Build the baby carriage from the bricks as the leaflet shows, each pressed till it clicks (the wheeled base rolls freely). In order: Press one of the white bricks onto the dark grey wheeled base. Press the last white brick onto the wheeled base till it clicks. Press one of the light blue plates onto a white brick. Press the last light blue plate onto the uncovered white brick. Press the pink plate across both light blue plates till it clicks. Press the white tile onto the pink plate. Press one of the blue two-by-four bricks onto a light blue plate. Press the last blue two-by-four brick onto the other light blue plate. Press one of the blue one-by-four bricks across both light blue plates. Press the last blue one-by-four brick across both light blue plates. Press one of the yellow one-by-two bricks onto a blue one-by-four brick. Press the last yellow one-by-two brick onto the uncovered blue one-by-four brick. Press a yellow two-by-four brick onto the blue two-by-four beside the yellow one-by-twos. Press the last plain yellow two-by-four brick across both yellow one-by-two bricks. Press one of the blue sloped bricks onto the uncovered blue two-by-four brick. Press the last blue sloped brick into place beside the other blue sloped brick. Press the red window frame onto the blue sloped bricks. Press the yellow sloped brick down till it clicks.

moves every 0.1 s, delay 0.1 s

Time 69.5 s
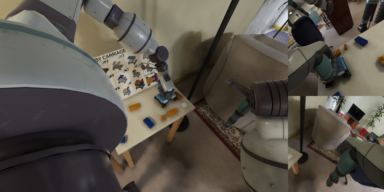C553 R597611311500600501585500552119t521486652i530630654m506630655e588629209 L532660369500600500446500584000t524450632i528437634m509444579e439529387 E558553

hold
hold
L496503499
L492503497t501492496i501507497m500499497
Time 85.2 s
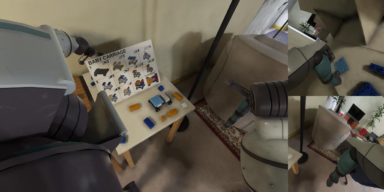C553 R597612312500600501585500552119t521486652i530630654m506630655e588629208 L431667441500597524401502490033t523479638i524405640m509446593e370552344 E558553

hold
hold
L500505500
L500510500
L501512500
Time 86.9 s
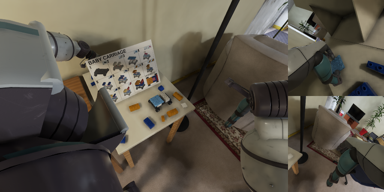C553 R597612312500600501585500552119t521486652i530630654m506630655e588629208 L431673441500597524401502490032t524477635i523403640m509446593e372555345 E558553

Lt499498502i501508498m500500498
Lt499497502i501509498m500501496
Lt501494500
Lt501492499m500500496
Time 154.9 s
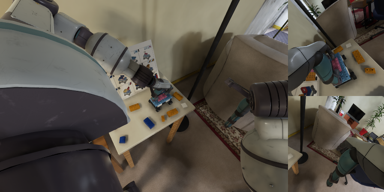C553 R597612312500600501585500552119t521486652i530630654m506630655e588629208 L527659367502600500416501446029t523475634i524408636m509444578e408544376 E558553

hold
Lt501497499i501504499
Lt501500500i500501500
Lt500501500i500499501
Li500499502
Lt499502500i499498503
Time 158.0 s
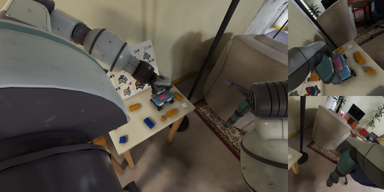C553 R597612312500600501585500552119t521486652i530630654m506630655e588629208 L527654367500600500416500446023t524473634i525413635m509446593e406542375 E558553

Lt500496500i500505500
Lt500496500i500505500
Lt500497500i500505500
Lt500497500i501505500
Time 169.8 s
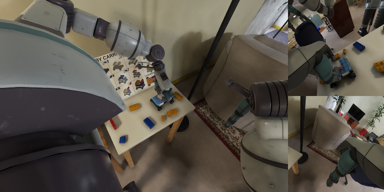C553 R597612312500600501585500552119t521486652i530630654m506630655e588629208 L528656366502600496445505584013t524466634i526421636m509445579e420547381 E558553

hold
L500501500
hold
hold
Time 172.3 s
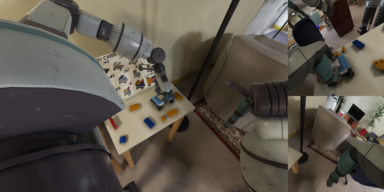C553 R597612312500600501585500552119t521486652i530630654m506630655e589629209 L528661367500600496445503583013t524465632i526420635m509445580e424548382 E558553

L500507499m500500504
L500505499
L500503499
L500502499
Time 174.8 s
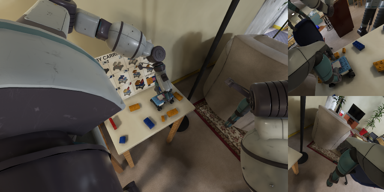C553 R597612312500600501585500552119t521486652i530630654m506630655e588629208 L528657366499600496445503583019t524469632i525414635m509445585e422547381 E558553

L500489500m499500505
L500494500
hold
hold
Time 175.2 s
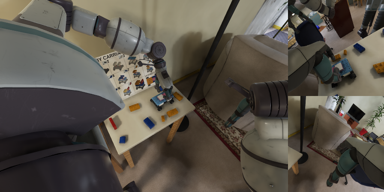C553 R597612312500600501585500552119t521486652i530630654m506630655e588629208 L528652366499600496445503583019t524469633i525414635m508446592e420546381 E558553

hold
Lt500501501i500499502m500500501
Lt501507510i499490512m500499514
Lt501521518i501474519m499487538
Lt499534517i503465515m498452556
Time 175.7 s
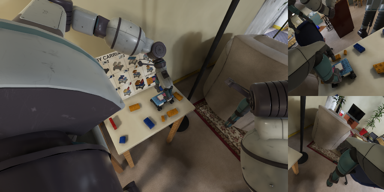C553 R597612312500600501585500552119t521486652i530630654m506630655e588629208 L528652366499600496445503583027t525474640i524407644m508446602e420546381 E558553

Lt499531509i505471505m498429544
Lt498522501i504487500m499440521
Lt498510499i502494499m500471503
Lt498506498m500490499
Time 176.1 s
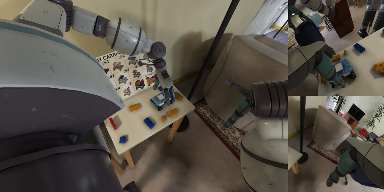C553 R597612312500600501585500552119t521486652i530630654m506630655e588629208 L528652366499600496445503583115t523510653i529373654m506375655e420546381 E558553

Lt499503499
hold
L499496499t500494502i500503501m500505500
L498489496t500490502i500507501m500509501
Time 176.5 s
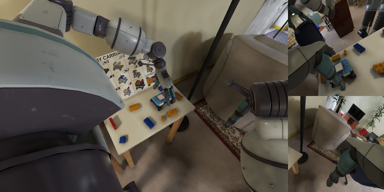C553 R597612312500600501585500552119t521486652i530630654m506630655e588629208 L528652366499600496445503583119t522514652i529371654m506370654e420546381 E558553

L493486486501499500500t500488501i501510500m500511500
L486490472501498500500t500489500i501509500m500511500
L479497460501496500500t500491499m500511500
L476505454501496499500t500491499i500505499m500511500
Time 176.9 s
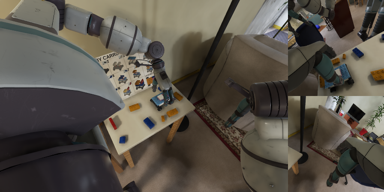C553 R597612312500600501585500552119t521486652i530630654m506630655e588629208 L524648358499600497443502582095t522499654i530384655m506384654e415544379 E558553

L476512453501496499500t500496500i500507500m500505500
L477519454501496500500t500495500i500510500m500505500
L479523458500496500500i500499500m500501500
L482527463500497500500t500493500i499500500m500502500
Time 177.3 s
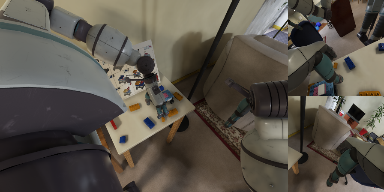C553 R597612312500600501585500552119t521486652i530630654m506630655e589629208 L514654339500600499438500578079t522492653i530393655m506393654e407541375 E558553

L486527472500497500500t500499500i500501500m500502500
L492524484t499500500
L497516494500499499500t500501500i500503500
Lt500498500i500499500
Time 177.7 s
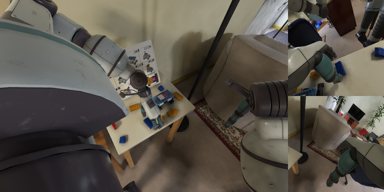C553 R597612312500600501585500552119t521486652i530630654m506630655e589629208 L509664329500600500435500576075t521489653i530393655m506395654e407543375 E558553

L500501500t500494500i500502500m500502500
Lt500501500m499500500
Lt500502500
L499501501m500499500
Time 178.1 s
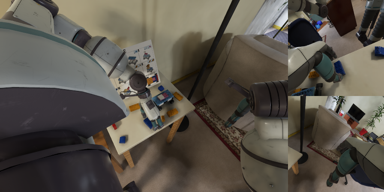C553 R597612312500600501585500552119t521486652i530630654m506630655e588629208 L509665329500600500435500576071t521487653i530394655m506396655e408544375 E558553

L498503502
L498507502500500501500
L499512501
L499513501
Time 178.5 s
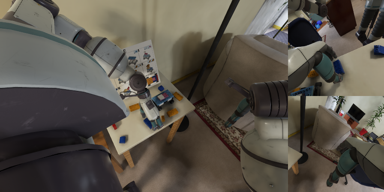C553 R597612312500600501585500552119t521486652i530630654m506630655e589629208 L508667330500600500435500576073t521489653i530395655m506395654e408544375 E558553

L500511501
L500506500
hold
L499502500
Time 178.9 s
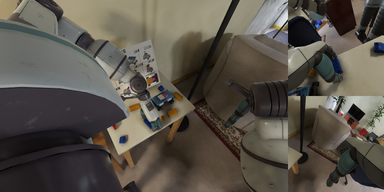C553 R597612312500600501585500552119t521486652i530630654m506630655e588629208 L508670330500600500435500576073t521489653i530395655m506395654e410546376 E558553

hold
hold
L499500500t500496500i500503500m500503500
L499498500t500495500i500504500m500505500
Lt500495500
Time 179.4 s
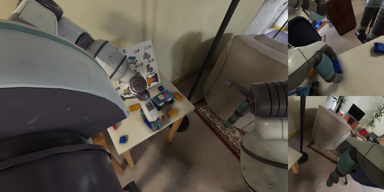C553 R597612312500600501585500552119t521486652i530630654m506630655e588629208 L508670330500600499435500576072t521488653i530396655m506396654e410546376 E558553

Lt500496500i500504500m500505500
Lt500496500i500505500m500505500
Lt500496500i500505500m500505500
Lt500501500i500501500m500499500
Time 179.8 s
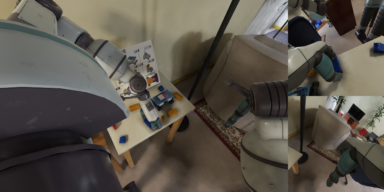C553 R597612312500600501585500552119t521486652i530630654m506630655e588629208 L508670330499600500435500576062t522483653i530401655m506401655e410546376 E558553

Lt500490499i500505499m500503499
Lt501479497i500512498m500506498
Lt502470495i500518497m500510498
Lt502472495
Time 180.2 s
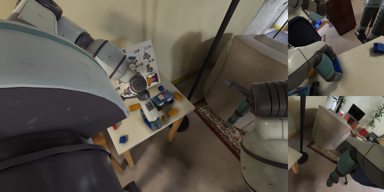C553 R597612312500600501585500552119t521486652i530630654m506630655e588629208 L508670330499600500435500576058t521482653i530403655m506402654e410546376 E558553

Lt502471495i500519497m500511498
L500498500
L500492501
L501485502500501500500
L504477509500502500500
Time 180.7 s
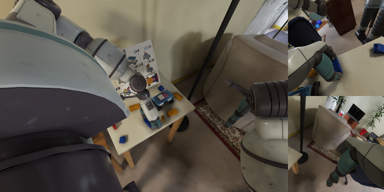C553 R597612312500600501585500552119t521486652i530630654m506630655e588629208 L508668330499600500435500576058t522481653i530404655m506403654e409545376 E558553

L507472519500503500500
L510472529500504500500
L513474536500504500500
L515477541501504500500
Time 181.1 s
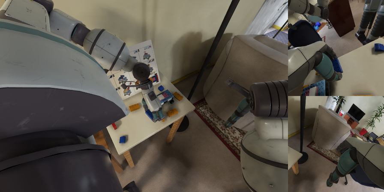C553 R597612312500600501585500552119t521486652i530630654m506630655e589629208 L511657339500600500439500579058t522481653i530404655m506403654e406542375 E558553

L516480543501504500500
L515486540500504501500
L513491535500504501500
L509499525
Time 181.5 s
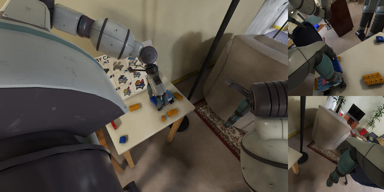C553 R597612312500600501585500552119t521486652i530630654m506630655e588629208 L518649356500600500444500583058t522481653i530404655m506403654e408541376 E558553

L505506515501501500500
L502506506
hold
hold
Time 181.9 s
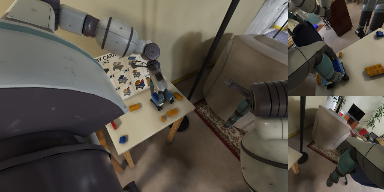C553 R597612312500600501585500552119t521486652i530630654m506630655e588629208 L519650361500600501445499584058t522481653i530404655m506403654e411543377 E558553

hold
L500503500
L500507500
L500508500
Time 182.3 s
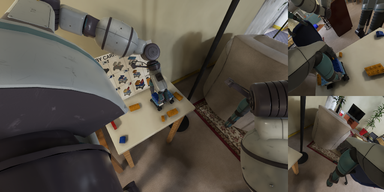C553 R597612312500600501585500552119t521486652i530630654m506630655e588629208 L519651361500600501445499584058t522481653i530404655m506403654e411543377 E558553

L500507500
L500505500
L500504500
hold
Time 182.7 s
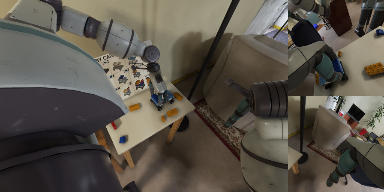C553 R597612312500600501585500552119t521486652i530630654m506630655e588629208 L519654361500600501445499584058t522481653i530404655m506403654e412544378 E558553

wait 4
L501500500500501500500
L501501501
hold
L501502501
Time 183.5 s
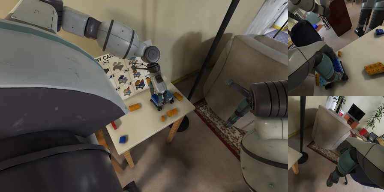C553 R597612312500600501585500552119t521486652i530630654m506630655e588629208 L520654362500600501446499584058t522481653i530404655m506403654e413544378 E558553

L501502500
L501502499
hold
L500502499
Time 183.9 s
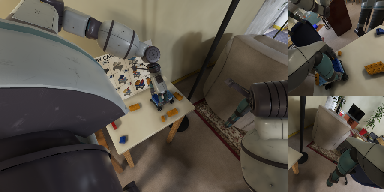C553 R597612312500600501585500552119t521486652i530630654m506630655e588629208 L520655362500600501446499584058t522481653i530404655m506403654e413545378 E558553

L500503500
L499506500
L499508500
L499509500500500501500
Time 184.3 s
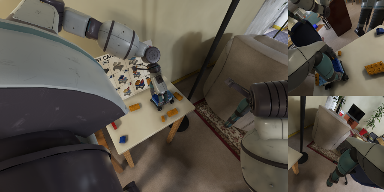C553 R597612312500600501585500552119t521486652i530630654m506630655e589629208 L520655362500600501446499584058t522481653i530404654m506403654e414545378 E558553

L500511500
L500512501
hold
hold
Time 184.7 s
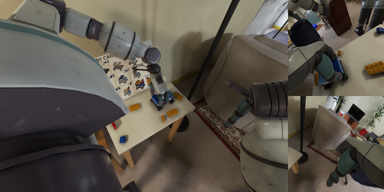C553 R597612312500600501585500552119t521486652i530630654m506630655e589629209 L520656362499600501446499584057t521482653i530404654m506404654e414546379 E558553

hold
L498507500
L499505500
L499504500
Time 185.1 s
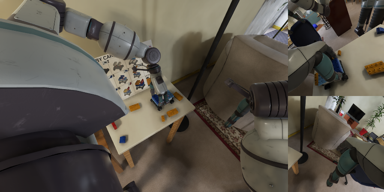C553 R597612312500600501585500552119t521486652i530630654m506630655e589629209 L520656362499600501446499584057t522482653i530404654m506404654e414545379 E558553

L499502500
hold
hold
Lt501478497i500514498m500508499
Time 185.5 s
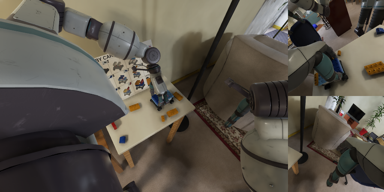C553 R597612312500600501585500552119t521486652i530630654m506630655e588629208 L520656361499600501446499584057t522482653i530404654m506403654e414545378 E558553

Lt500492500i500505500m500503500
Lt500501500i500499500m500499500
hold
Li500499500m500499500
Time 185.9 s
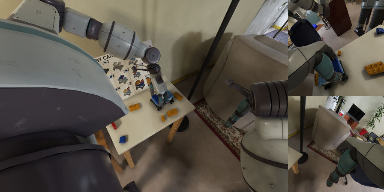C553 R597612312500600501585500552119t521486652i530630654m506630655e588629208 L520656361499600501446499584061t521484653i530403655m506402654e414545378 E558553

Lt501500500i500499500m500499500
Lt500502500i500497500m500497500
Lt500507500i500493500m500493500
Lm500493500
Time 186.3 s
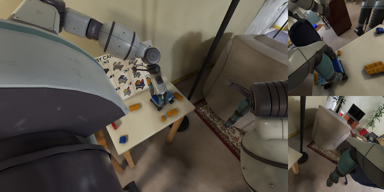C553 R597612312500600501585500552119t521486652i530630654m506630655e588629208 L520657361499600501446499584065t522485653i530400655m506400654e414545378 E558553

Lt500504500m500496500
Lt500501500i500499500
Lt500499500
L500499500
L500495500
L500490500
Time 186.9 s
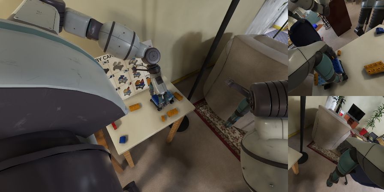C553 R597612312500600501585500552119t521486652i530630654m506630655e588629208 L520656361499600501446499584074t521490653i530395655m506394654e414545378 E558553

L500486500
L500486500
L500488500
L500492500
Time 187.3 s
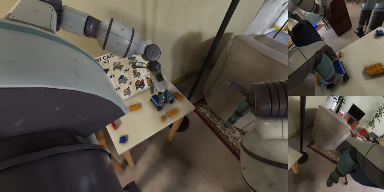C553 R597612312500600501585500552119t521486652i530630654m506630655e588629208 L520651362499600501446498584074t521489653i530395655m506394654e412544378 E558553

L500496500
hold
hold
L500500501499500499500t500499500i500502500m500502500
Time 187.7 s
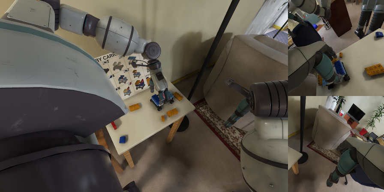C553 R597612312500600501585500552119t521486652i530630654m506630655e588629208 L520649361499600501446499584074t521489653i530395655m506394654e411543377 E558553

Lt500495500i500505500m500505500
L500500501
Lt500496500i500505500m500505500
Lt500496500i500505500m500505500
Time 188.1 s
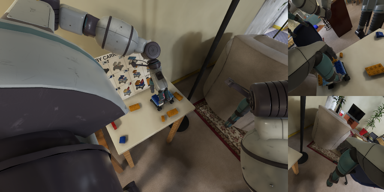C553 R597612312500600501585500552119t521486652i530630654m506630655e588629208 L520649362500600500446500584066t521485653i530399655m506399654e411543377 E558553

Li500505500m500505500
Lt500496500i500505500m500505500
Lt500496500i500505500m500505500
Lt500496500i500505500m500505500
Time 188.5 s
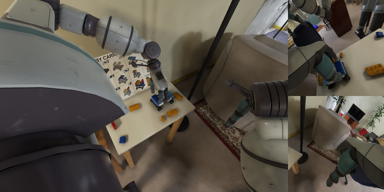C553 R597612312500600501585500552119t521486652i530630654m506630655e588629208 L520649362500600500446500584055t522481653i530406655m506405654e411543377 E558553

Lt500496500i500505500m500505500
Lt500496500i500505500m500505500
Lt500496500i500505500m500505500
Lt500495500i500505500m500505500
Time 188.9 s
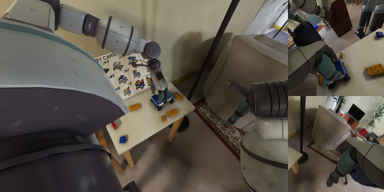C553 R597612312500600501585500552119t521486652i530630654m506630655e588629208 L520649362500600500446500584044t522477653i530412655m506412654e411543377 E558553

Lt500495500i500505500m500505500
Lt500495500i500505500m500505500
Lt500495500i500505500m500505500
Lt500495500i500505500m500505500
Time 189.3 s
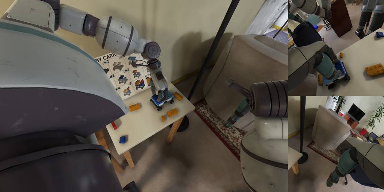C553 R597612312500600501585500552119t521486652i530630654m506630655e588629208 L520649362500600500446500584032t522471654i530418655m506418654e411543377 E558553

Lt499495500i500505500m500505500
Lt499495500i500505500m500505500
Lt500495500i500505500m500505500
Lt500494500i500506500m500505500
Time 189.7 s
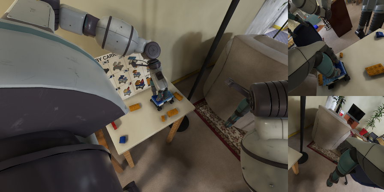C553 R597612312500600501585500552119t521486652i530630654m506630655e588629208 L520649362500600500446500584020t521465654i530424655m506424654e411543377 E558553

Lt500494500i500506500m500505500
Lt500494500i500506500m500505500
Lt500494500i500506500m500505500
Lt500494500i500505500m500505500
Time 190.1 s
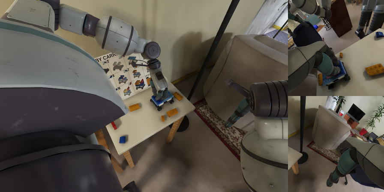C553 R597612312500600501585500552119t521486652i530630654m506630655e588629208 L520649362500600500446500584006t522458654i530432655m506431655e411543377 E558553

Lt500494500m500504500
L500502500t500494500m500503500
L500503500t500497499i500502499
L500503500499500500500t501491497i500506498m500503499
